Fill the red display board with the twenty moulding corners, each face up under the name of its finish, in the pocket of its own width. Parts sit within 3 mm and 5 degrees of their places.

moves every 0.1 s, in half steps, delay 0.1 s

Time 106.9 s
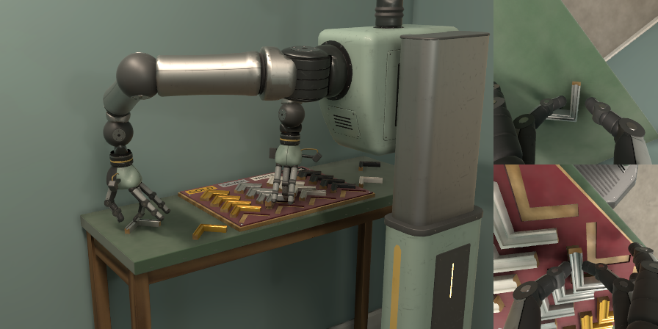C515 R529642685494599491479490403012t500486644i523579644m500515646r477586642e591548730 L420644641505600501402504520026t500523645i523399631m500479647r477398629e445541579

R505510502 L504508501
R503508503 L503510501
R501504502t500518492i500499501m500469483 L502512499
R501502502503500501500 L504514499
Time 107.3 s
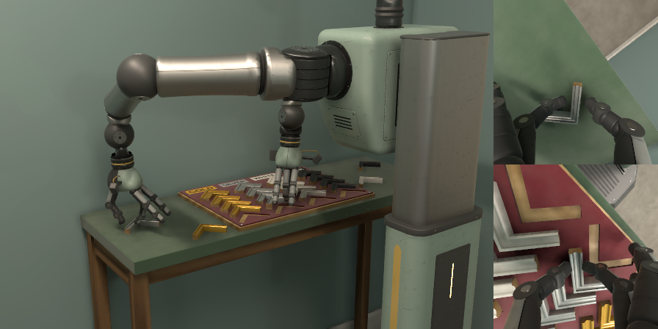C515 R529644686495599490480489403012t500486644i523579644m500515646r477586642e591549731 L421646642505600501402504520026t500523645i523399631m500479647r477398629e445542580

R502504499506500504500 L504512499
R503506497509500507500 L502508499
hold
R504502499503500501500
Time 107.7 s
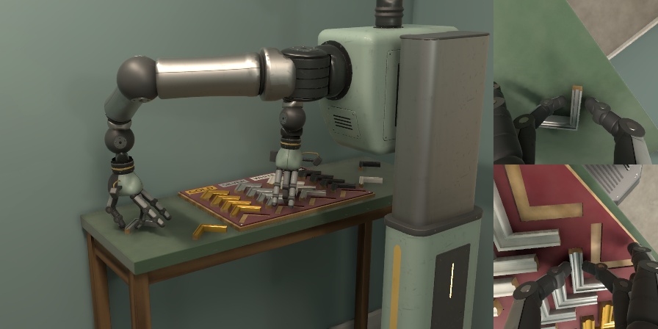C515 R529645686492600494480492402012t500486644i523578645m500515646r477586642e591550730 L421649641505600501402504520026t500523645i523399631m500479647r477398629e445543581

hold
L502498499
R504502499t500514494m500476488r500502499 Lt500498500i500498498m500502500
Rt500505498m500491497r500501500 L502498499503502501500t500495500m500505500
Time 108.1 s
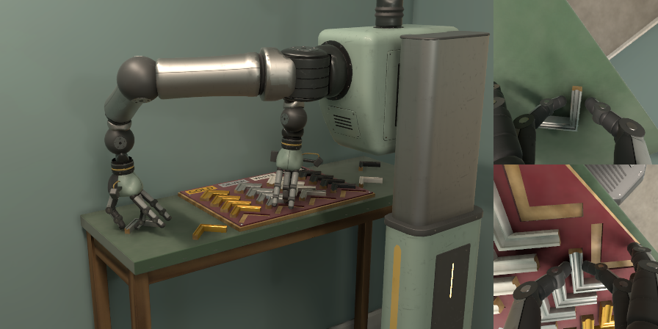C515 R529645686492600495481494402012t500486644i523578645m500515646r477586642e590550730 L421649641505600501402504520026t500523645i523399631m500479647r477398629e445543581

R504500499t500499500m500500501 Lm500505500
Rm500501500r500499500 L502498499502500499500t500495500i500498498m500505500
Rt500499500 Lt500495500m500505500
Rt500499500m500500499 Lt500495500m500505500
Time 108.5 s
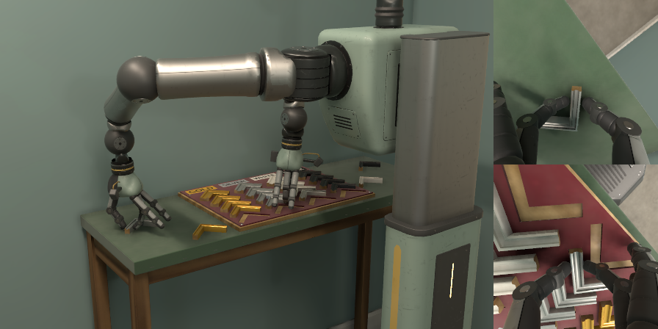C515 R529645686492600495481493402015t500485644i523578645m500518647r477585643e590550730 L420649642505600502402504521016t500518645i523400631m500484647r477398629e445543580

Rt500496500i500502499m500501499r500504497 Lt500495500m500506500
Rt500493500m500503499 Lt500497498i500498498m500507497
Lt500489495i500501500m500518491r500505504
R502496499t500493501m500501500 Lt500482491i500503503m500528484r500506505
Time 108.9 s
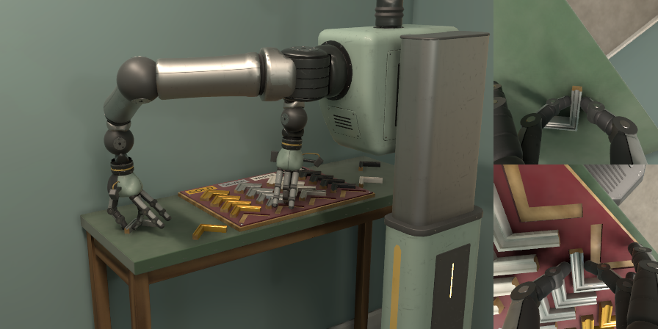C515 R529645686492600495481493402019t500483644i523579645m500519646r477581645e591550730 L420649642505600503402504521010t500515645i523400632m500487647r477398629e445543580

R503492503 L502496499t500480490i500505504m500529483r500506505
R514476514t500497501i500504498r500507496 L504480499t500480490i500505504m500529483r500506505e501486502
R527464529t500500501i500513492r500512492 L506462500i500505504r500506505
R545470548i500514492r500516489 L518454504i500505503r500507505
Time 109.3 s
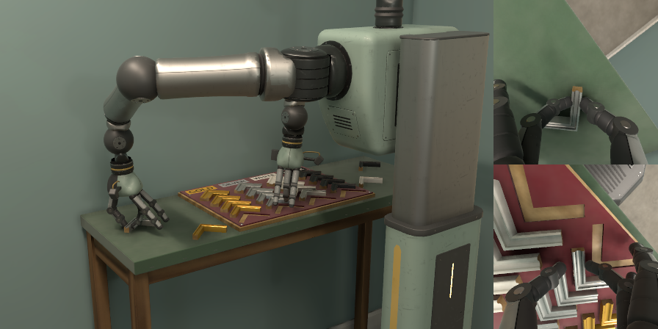C515 R530643687492600495480493402026t500477644i523580644m500521646r477582644e592548731 L420648641505600503402504521008t500514644i523406636m500489646r477404635e445542580

R556486563i500513491r500511492 L532458506r500507504
R567496576501500497500i500511492m500500501e581486526 L553472513i500503502r500505503
R572498583i500508493r500505496e586484522 L570488518497500499500i500506503r500506503
R573498587i500506495r500507494e591486519 L583496519r500507504
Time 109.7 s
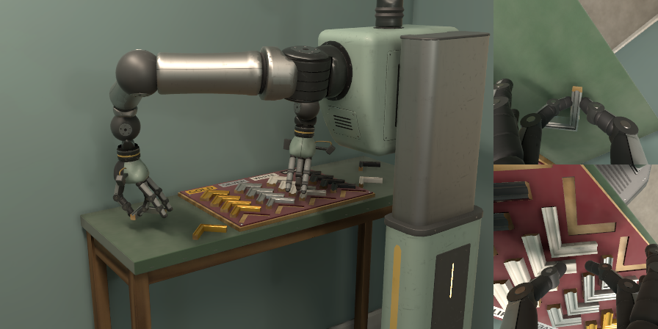C515 R541639700492600495481494402025t500478645i523596634m500521646r477596635e607544737 L427640643504600503402504521008t500514644i523411640m500489646r477412640e445539577

R572500585e591488512 L590498521499500498500
R573498587 L595498522499500498500i500505502r500505502
R574500584501502497500 L595500522497498497500
R574500582 L591498523i500505502r500502501
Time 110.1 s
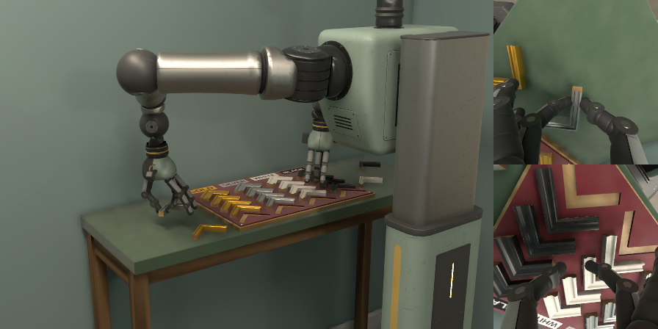C515 R557639719493600495481494402025t500478645i523602629m500521647r477601631e628542740 L446640648505600501402505521008t500514644i523418643m500489646r477419644e445539579

R572498583 L590498521499500498500
R572498585501500497500 L592498520499500498500e498496543
R574498584 L593498522499500498500
R574500584t500499500 L591498523499500496500
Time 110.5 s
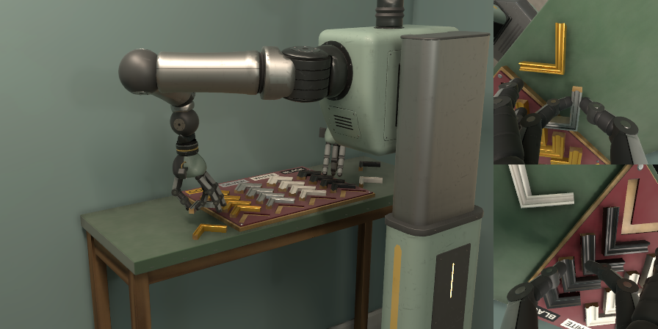C515 R572639737494600495480494402025t500478645i523602629m500521647r477601631e645541738 L465640652506600500402506520008t500514644i523422645m500489646r477421645e444539587

R574500582e545490488 L592498520
R572498583501500497500e531490491 L592498520499500498500
R570496584 L590500521497500499500
R572498583 L590500521
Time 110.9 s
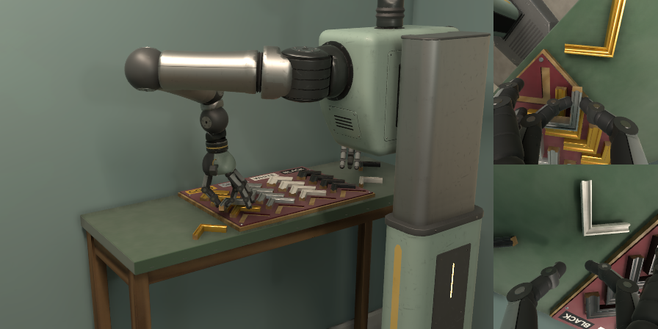C515 R588639756494600495480494402026t500477645i523602629m500521647r477601631e656539736 L485639657508600499402508520008t500514644i523422645m500489646r477421645e445540600

R574498584r500502498 L592500520499500496500e518504576
R574498582503500497500 L592498520e524500579
R572498583 L590498519499500498500
R565500575r500503497 L583502518499500498500
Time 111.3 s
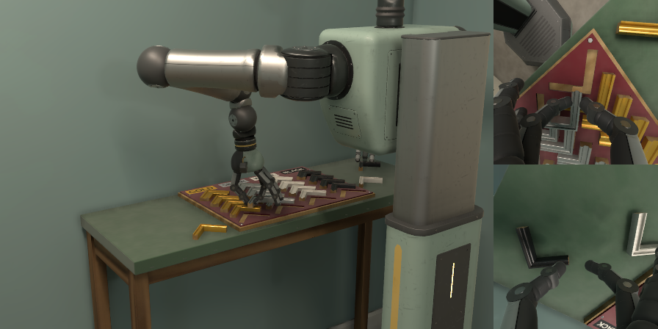C515 R603639775495600496480495402026t500477645i523602629m500521647r477601631e660539734 L505640662509600498402509519008t500514644i523422645m500489646r477421645e450541617

R554504564 L571506515
R539512544 L550512510499500498500
R524520526501502497500 L529516505
R510512509 L511510500
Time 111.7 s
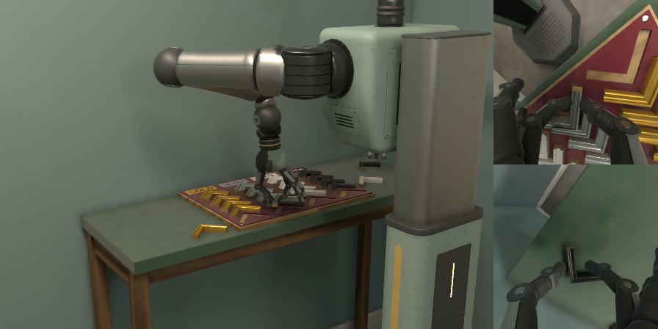C515 R615641789495600496480495402026t500477645i523602629m500521647r477601631e657540735 L520641666509600497402510519008t500514644i523422645m500489646r477421645e456544631

R500502500502500499500
hold
hold
R501496497 L501500497
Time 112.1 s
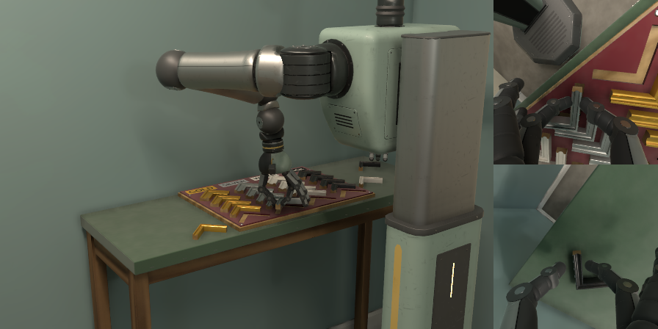C515 R616643791496600496479496402026t500477645i523602629m500521647r477601631e656541736 L522643666510599497402510519008t500514644i523422645m500489646r477421645e457545633

hold
R499496496
hold
R499496496
